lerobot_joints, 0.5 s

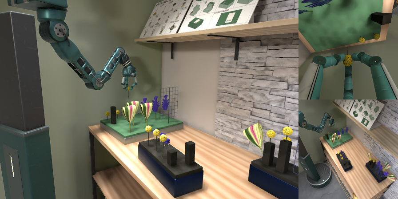R joints 7 34 102 -27 -109 -129, 561 -77 273, 14 16 -98, -36 93 10, 20, tips 0 -18 151, 15 9 151, -17 10 151. Torso joints 826. Base. Camera -569 -897 489, 85 49 -21, 50 -86 1
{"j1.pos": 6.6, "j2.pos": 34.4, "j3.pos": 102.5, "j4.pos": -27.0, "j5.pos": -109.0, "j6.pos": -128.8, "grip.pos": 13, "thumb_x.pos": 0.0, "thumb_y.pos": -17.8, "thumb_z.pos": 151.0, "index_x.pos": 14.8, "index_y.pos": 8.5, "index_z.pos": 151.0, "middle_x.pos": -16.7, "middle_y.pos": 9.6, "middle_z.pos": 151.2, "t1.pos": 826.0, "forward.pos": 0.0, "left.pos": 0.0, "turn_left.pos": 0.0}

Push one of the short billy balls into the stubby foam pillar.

{"j1.pos": 18.8, "j2.pos": 35.9, "j3.pos": 115.8, "j4.pos": -28.1, "j5.pos": -112.8, "j6.pos": -139.2, "grip.pos": 3, "thumb_x.pos": 0.0, "thumb_y.pos": -11.8, "thumb_z.pos": 149.0, "index_x.pos": 7.7, "index_y.pos": 3.5, "index_z.pos": 148.0, "middle_x.pos": -8.6, "middle_y.pos": 3.6, "middle_z.pos": 147.2, "t1.pos": 826.0, "forward.pos": -0.1, "left.pos": 0.0, "turn_left.pos": 0.0}
